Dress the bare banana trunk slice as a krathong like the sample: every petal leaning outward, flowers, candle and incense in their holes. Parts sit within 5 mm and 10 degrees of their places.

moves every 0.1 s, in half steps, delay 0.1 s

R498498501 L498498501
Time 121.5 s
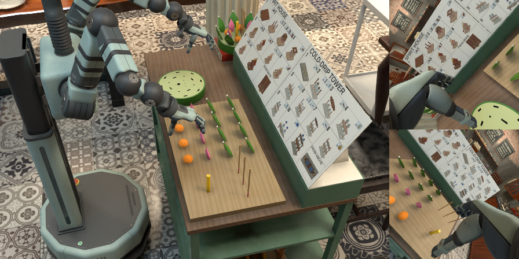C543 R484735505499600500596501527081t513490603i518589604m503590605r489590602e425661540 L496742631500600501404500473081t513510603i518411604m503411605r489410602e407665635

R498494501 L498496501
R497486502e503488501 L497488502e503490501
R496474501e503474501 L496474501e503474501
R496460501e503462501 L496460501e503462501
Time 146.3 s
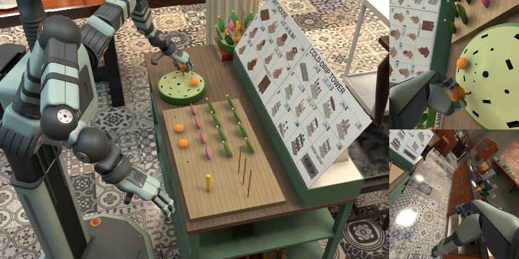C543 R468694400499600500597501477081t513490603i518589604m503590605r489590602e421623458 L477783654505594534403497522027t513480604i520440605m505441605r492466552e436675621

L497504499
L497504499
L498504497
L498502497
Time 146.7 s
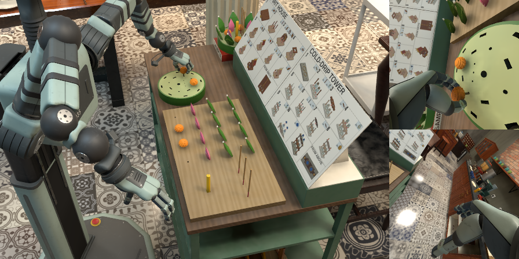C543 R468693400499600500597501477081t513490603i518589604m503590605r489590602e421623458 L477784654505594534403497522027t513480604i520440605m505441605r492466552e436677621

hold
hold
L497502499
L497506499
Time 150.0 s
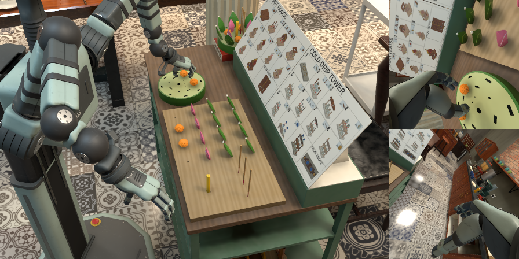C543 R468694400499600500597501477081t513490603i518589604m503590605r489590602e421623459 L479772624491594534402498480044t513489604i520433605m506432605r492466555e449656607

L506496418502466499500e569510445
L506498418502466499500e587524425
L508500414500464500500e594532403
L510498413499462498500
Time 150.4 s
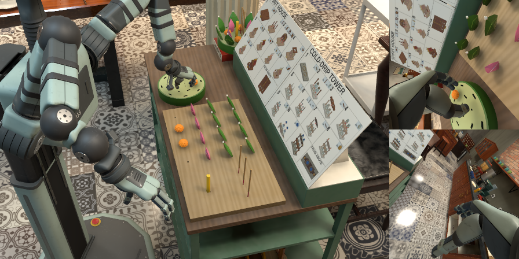C543 R468694400499600500597501477081t513490603i518589604m503590605r489590602e421623459 L480772608484594531408498460044t513489604i520433605m506432605r492466555e460658598

L509500411501460497500
L508500409502460499500
L506500411502460499500
L507498412501462497500
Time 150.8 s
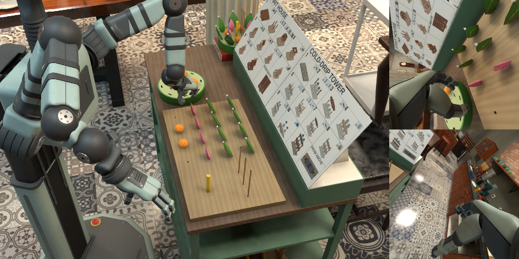C543 R468694400499600500597501477081t513490603i518589604m503590605r489590602e421623459 L483772587476594526425499434044t513489604i520433605m506432605r492466555e477664569

L507500412499462498500
L507502412500462500500
L507506412500462500500
L506510413500462500500e504520424
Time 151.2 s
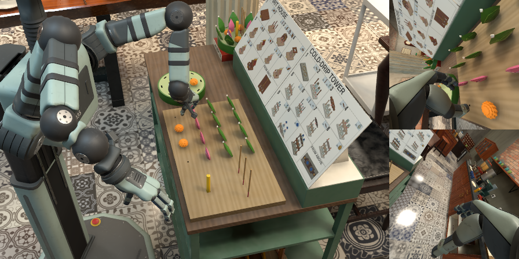C543 R468694400499600500597501477081t513490603i518589604m503590605r489590602e421623459 L484772571472594520443500418044t513489604i520433605m506432605r492466555e480666557

L501518414500462500500e501526424
L494530424500464500500e502540440
L489542439500466500500
L487544463500476500500
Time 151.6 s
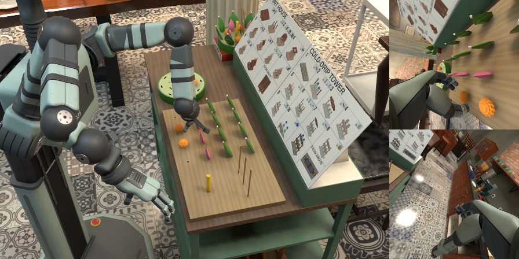C543 R468694400499600501597501477081t513490603i518589604m503590605r489590602e421623459 L485778551468594511470501405044t513489604i520433605m506432605r492466555e481675540

L487538485
L492524498500498500500
hold
hold
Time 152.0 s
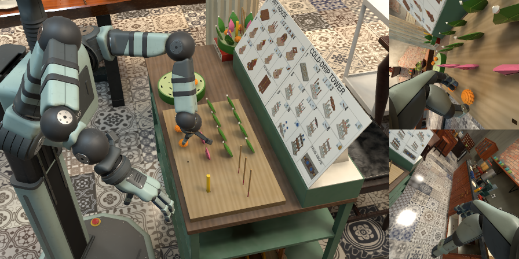C543 R468694400499600500597501477081t513490603i518589604m503590605r489590602e421623459 L483785547467594509477501403044t513489604i520433605m506432605r492466555e481680538

hold
hold
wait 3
L495508503
L491518504
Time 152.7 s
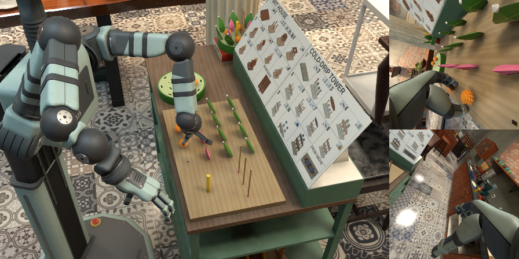C543 R468694400499600501597501477081t513490603i518589604m503590605r489590602e421623459 L483785548467594509477501403044t513489604i520433605m506432605r492466555e481680538

L488526504
L490528502t500498500i500502500m500502500
L490524502i500501500m500501500
L492518503t500497500i500501500m500501500r500500499
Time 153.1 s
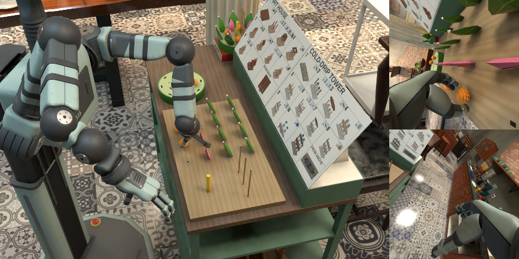C543 R468694400499600501597501477081t513490603i518589604m503590605r489590602e421623459 L481789548467594509477501403043t513489604i520433605m506433605r492466555e481684537

L494510502t500498500i500502500m500502500r500500501
Lt500498500r500500499
Lt500499500i500501500m500501500r500500501
Lt500498500i500501500m500501500r499500500
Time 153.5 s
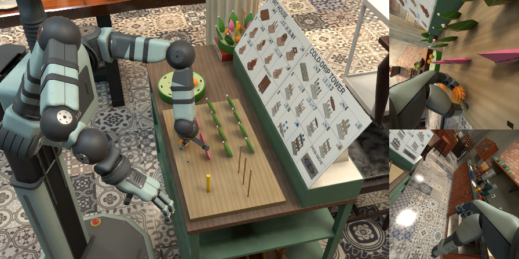C543 R468694400499600501597501477081t513490603i518589604m503590605r489590602e421623459 L480792548467594509477501403037t513485604i520436605m505435605r491466555e481687537

Lt500498500i500501500r500500499
Li500503500m500503500r500500501
Lt500496500i500505500m500505500
Li500505500r500500501
Lt500496500i500505500m500505500
Lt500499500i500505500m500505500
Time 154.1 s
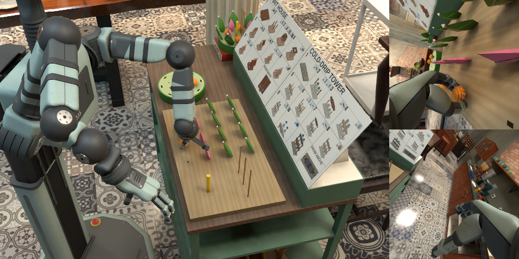C543 R468694400499600501597501477081t513490603i518589604m503590605r489590602e421623459 L480792548467594509477501403029t513482604i520440605m505440605r492466556e481687537

Lt500501500i499500500m500502500
Lt500497500i500501500r500500499
Lm500499500r500500498
L498496501t500495500i500502500m500500499
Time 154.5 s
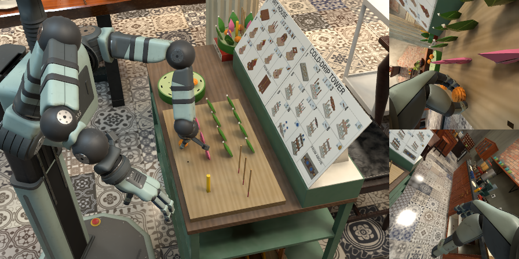C543 R468694400499600501597501477081t513490603i518589604m503590605r489590602e421623459 L480792548467594509477501403029t513483605i520441606m505441605r492466555e481687537

L498484501m500502499r500500498
L498470501i500503499
L498450508
L496434519m500502500
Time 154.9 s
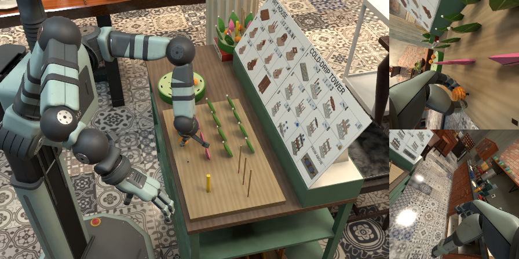C543 R468694400499600501597501477081t513490603i518589604m503590605r489590602e421623459 L481786549467594509477501403027t513481605i520443605m505441605r492466553e481681539

L494440551
L492456583
L490474604
L490484609
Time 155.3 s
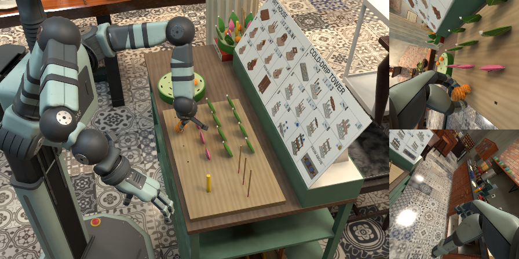C543 R468694400499600501597501477081t513490603i518589604m503590605r489590602e421623459 L479776564467594508477501403026t513481605i520443605m506442605r492466553e481671552

L489492607e493488585
L489496607
L487498608
L489498607
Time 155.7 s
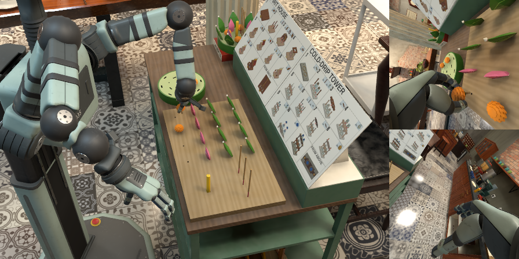C543 R468694400499600501597501477081t513490603i518589604m503590605r489590602e421623459 L477775587466594508477500403026t513481605i520443605m506442605r492466553e478668569

L489498607
L489498607
L489500607
L489504603
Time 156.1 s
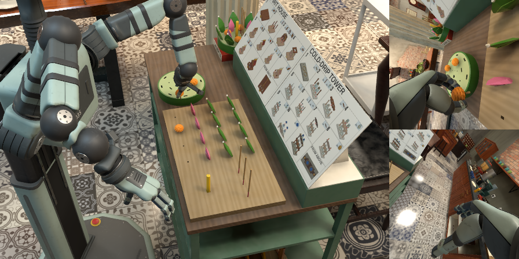C543 R468694400499600501597501477081t513490603i518589604m503590605r489590602e421623459 L475776606466594508477500403026t513481605i520443605m506442605r492466553e474667581

L491510592
L493516578
L495520552
L495522525
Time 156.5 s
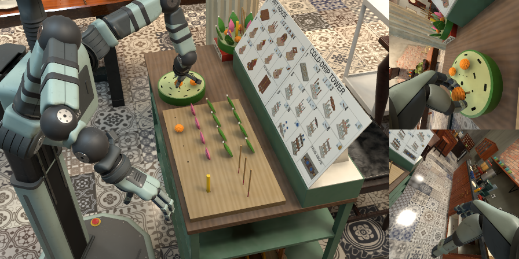C543 R468693400499600500597501477081t513490603i518589604m503590605r489590602e421623459 L474778625466594508477500403026t513481605i520443605m506442605r492466553e469668592

L497514507
hold
hold
L496498498
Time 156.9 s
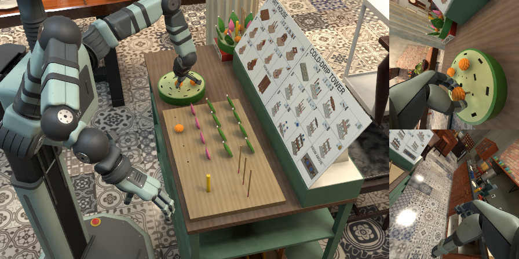C543 R468694400499600500597501477081t513490603i518589604m503590605r489590602e421623459 L473781627466594508477500403026t513481605i520443605m506442605r492466553e469671593

hold
hold
L498498497
hold
hold
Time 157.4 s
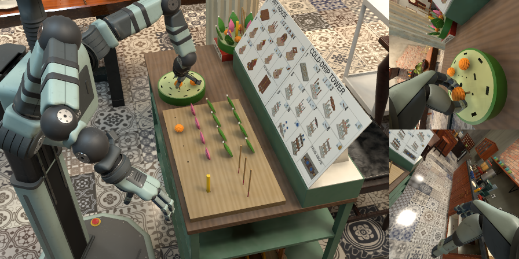C543 R468693400499600500597501477081t513490603i518589604m503590605r489590602e421623459 L473781627466594508477500403026t513481605i520443605m506442605r492466553e469671593

hold
L499502498499500506500
L499504498499500516500
L501506497498500521500
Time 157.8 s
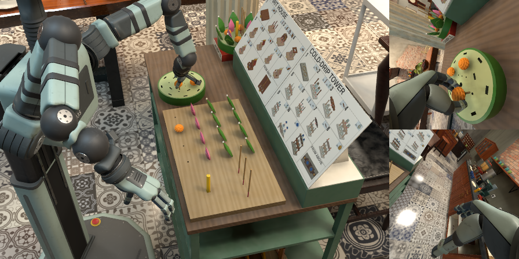C543 R468693400499600500597501477081t513490603i518589604m503590605r489590602e421623459 L473782627463593508477499403026t513481605i520443605m506442605r492466553e470673592

L501506497498500518500
L501502497498500511500
hold
hold
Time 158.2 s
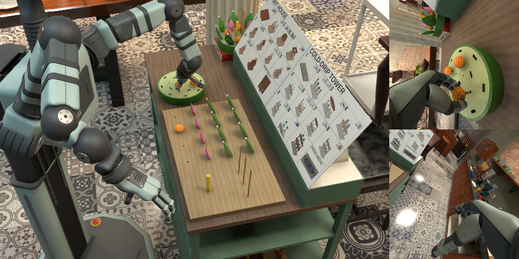C543 R468694400499600500597501477081t513490603i518589604m503590605r489590602e421623459 L474783626453588507478495403026t513481605i520443605m506442605r492466553e472675590

L496498501
hold
hold
hold
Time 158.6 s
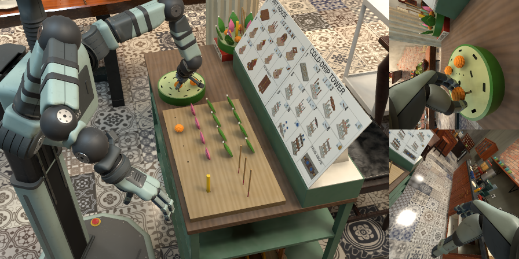C543 R468693400499600500597501477081t513490603i518589604m503590605r489590602e421623459 L473783627453588506478495403026t513481605i520443605m506442605r492466553e472675590

hold
L497500499
L497502499
L499504498
L499504498
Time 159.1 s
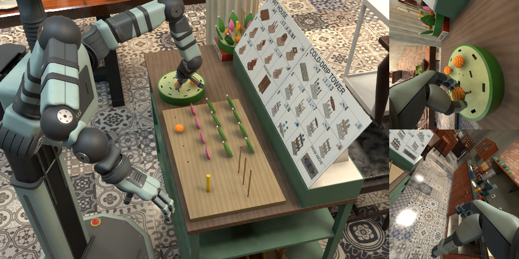C543 R468693400499600500597501477081t513490603i518589604m503590605r489590602e421623459 L473783627453588506478495403026t513481605i520443605m506442605r492466553e472676590

L499502498
L497502499
hold
hold
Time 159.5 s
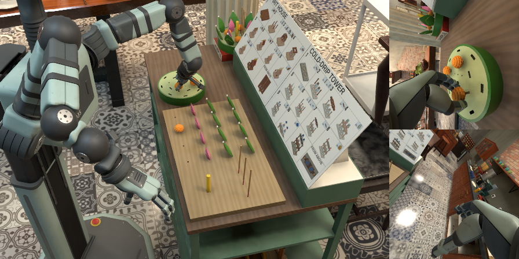C543 R468693400499600500597501477081t513490603i518589604m503590605r489590602e421623459 L473784627453588507478495403026t513481605i520443605m506442605r492466553e472676590

hold
L499502498
L499506498
L499508498
L499508498
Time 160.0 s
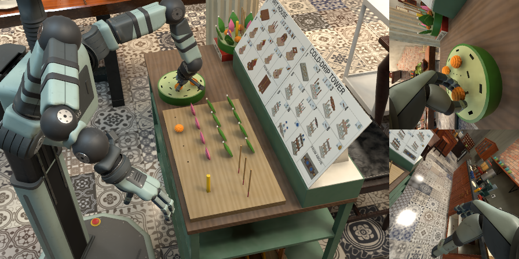C543 R468693400499600500597501477081t513490603i518589604m503590605r489590602e421623459 L473785627453588506478495403026t513481605i520443605m506442605r492466553e472677589

L497508499
L497508499
hold
L498502497
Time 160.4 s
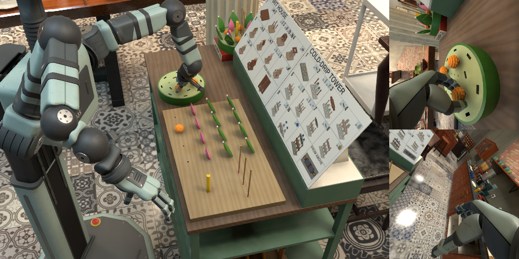C543 R468693400499600500597501477081t513490603i518589604m503590605r489590602e421623459 L474787627453588507478495403026t513481605i520443605m506442605r492466553e473679589

Lt500499500i499500500m500501500
Lt500501500i500499500m500499500
hold
Lt500502500i501498500m500499500
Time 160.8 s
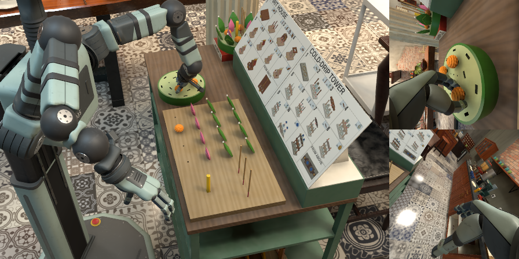C543 R468693400499600500597501477081t513490603i518589604m503590605r489590602e421623459 L473788626453588507478495403027t513482605i520442605m506441605r492466553e473680589

Lm500498500
Lt500503500i500496500m500497500
Lt500506500i500493500m500494500r500500501
Lt500506500i499492501m500493500
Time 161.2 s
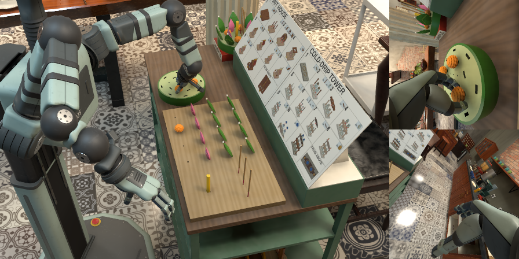C543 R468693400499600500597501477081t513490603i518589604m503590605r489590602e421623459 L473788627453588507478495403032t513484605i521440605m506439605r492466553e473680589

Lr500500502
Li500497500
hold
L500496500
L506482498
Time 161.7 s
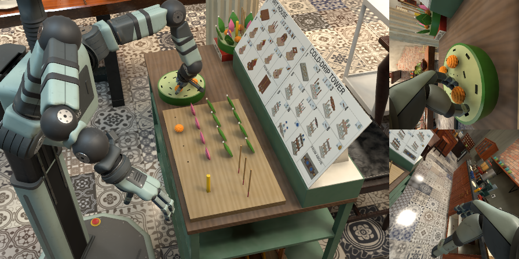C543 R468693400499600500597501477081t513490603i518589604m503590605r489590602e421623459 L474788627453588506478495403044t512489605i520433605m506432605r492466555e473680589

L513466494
L513456474501500497500
L508456448e499464488
L504468422501500494500e506470477
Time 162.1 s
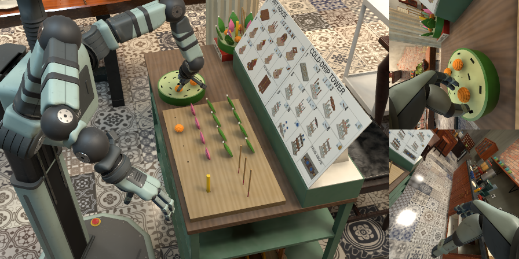C543 R468693400499600500597501477081t513490603i518589604m503590605r489590602e421623459 L476780621455589507478496403044t512489605i520433605m506432605r492466555e473673588

L501482407502500492500
L500492398502500492500
L500498395501500494500
L500502395501498494500
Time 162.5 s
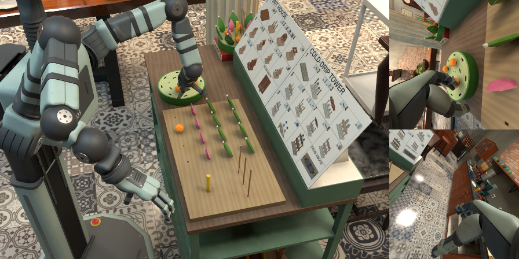C543 R468693400499600500597501477081t513490603i518589604m503590605r489590602e421623459 L477778604459591507477498403044t512489605i520433605m506432605r492466555e475670581

L500504398500498493500
L500504398500500493500
L499508401500500493500
L500512412501500494500
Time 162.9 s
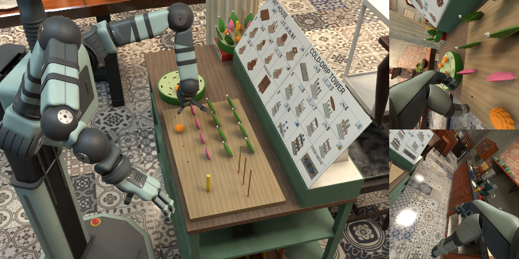C543 R468694400499600500597501477081t513490603i518589604m503590605r489590602e421623459 L478779580464593508478500403044t512489605i520433605m506432605r492466555e480672563

L499518428501500494500
L499522452
L497522475
L499514491
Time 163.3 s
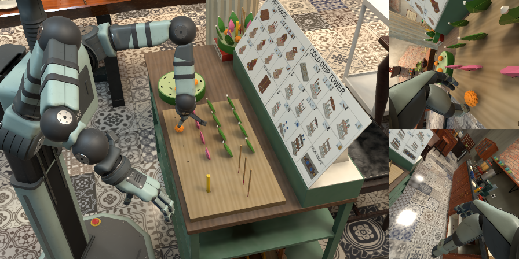C543 R468694400499600501597501477081t513490603i518589604m503590605r489590602e421623459 L478784569467594509478501403044t512489605i520433605m506432605r492466555e482677554

hold
L497500499499500498500
hold
hold
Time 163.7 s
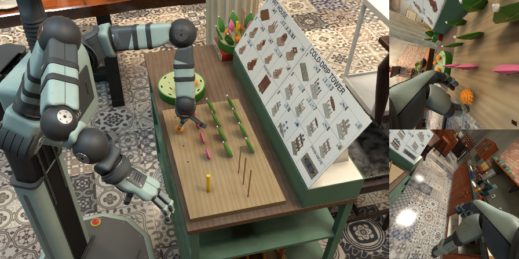C543 R468694400499600500597501477081t513490603i518589604m503590605r489590602e421623459 L478785568467594508478501403044t512489605i520433605m506432605r492466555e482678554

L498498501
hold
L499498503
L499498503
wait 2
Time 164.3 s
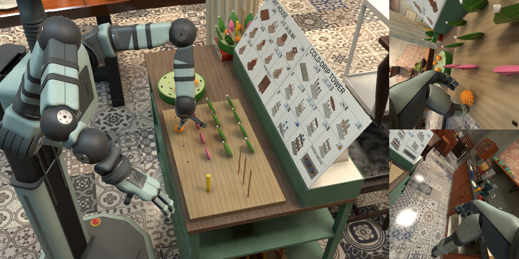C543 R468694400499600500597501477081t513490603i518589604m503590605r489590602e421623459 L478784569467594508478501403044t512489605i520433605m506432605r492466555e482678554

L494508502
L492516503
L490524502
L488528504t500497500i500502500m500502500
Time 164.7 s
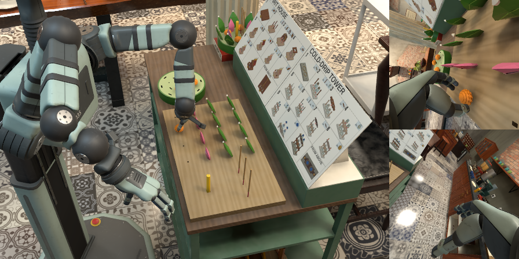C543 R468694400499600501597501477081t513490603i518589604m503590605r489590602e421623459 L477788569467594508478501403044t512489605i520433605m506432605r492466555e482681554

L488526504t500496499i499501500
L490520502i499501500r500500499
Lt500499500r500500501
Lt500498500i500502500m500501500r500500499
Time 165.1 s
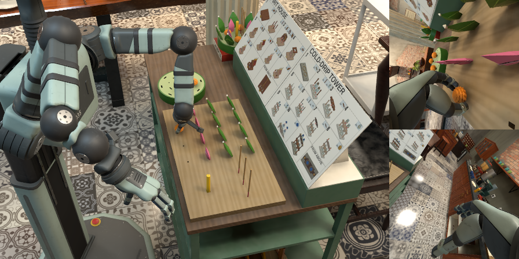C543 R468694400499600500597501477081t513490603i518589604m503590605r489590602e421623459 L476792569467594508478500403039t513485604i520434605m506434605r492466555e483685553

Lt500501500r500500501
Lt500498500i500503500m500504500
Lt500496500i500505500m500505500
Lm500505500
Lt500496500i500505500m500505500
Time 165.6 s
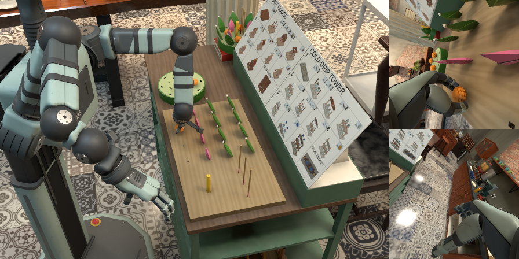C543 R468694400499600500597501477081t513490603i518589604m503590605r489590602e421623459 L476792569467594508478501403031t513482604i520439605m506439605r492466556e483684553

Lt500499500i500505500m500505500
Lt500501500i500502500m500501500
Lt500497499i500500499m500501499r500500499
Lr500500498
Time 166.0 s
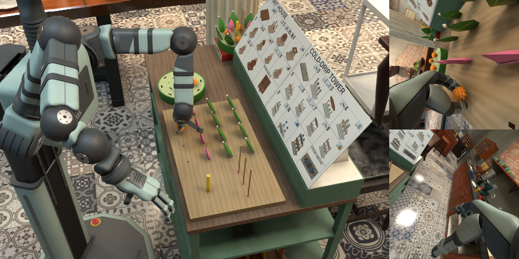C543 R468694400499600500597501477081t513490603i518589604m503590605r489590602e421623459 L476792569467594508478501403030t513483605i520441605m506441606r492466556e483684553

L497492499t500495500i500501500m500502500
L497478499t500496500m500502500r500500498
L497462509e498470521
L493452529
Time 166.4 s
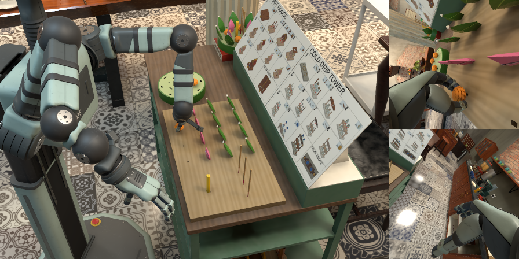C543 R468694400499600501597501477081t513490603i518589604m503590605r489590602e421623459 L476788570467594508478501403028t513481605i520441605m506441606r492466553e482681555

L488458557
L483470587
L478482605
L477486611
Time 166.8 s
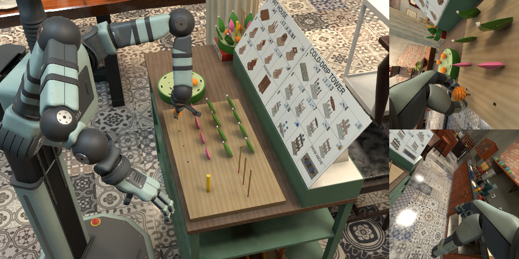C543 R468694400499600501597501477081t513490603i518589604m503590605r489590602e421623459 L472781586467594508478500403027t513481605i520441605m506441606r492466553e480673569

L480486611
L479486610
L479488610
L477488611e452486582
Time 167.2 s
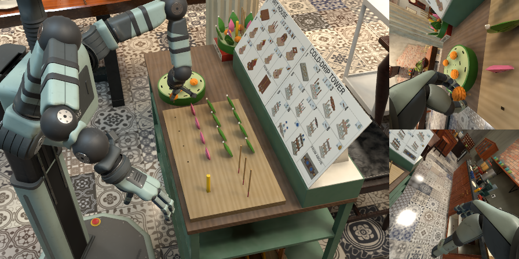C543 R468694400499600501597501477081t513490603i518589604m503590605r489590602e421623459 L468779609467594508478500403027t513481605i520441605m506441606r492466553e472669586

L479488610
L477490608
L479496602
L482502593
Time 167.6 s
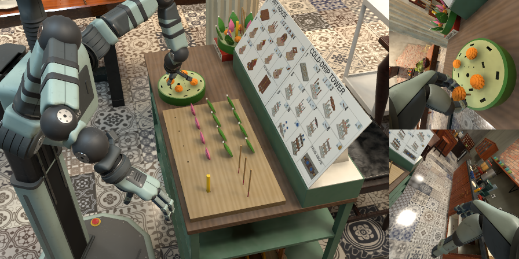C543 R468693400499600500597501477081t513490603i518589604m503590605r489590602e421623459 L464777630467594507478500402027t513481605i520441605m506441606r492466553e464667598

L486510571
L490520541
L494518519
L498508504
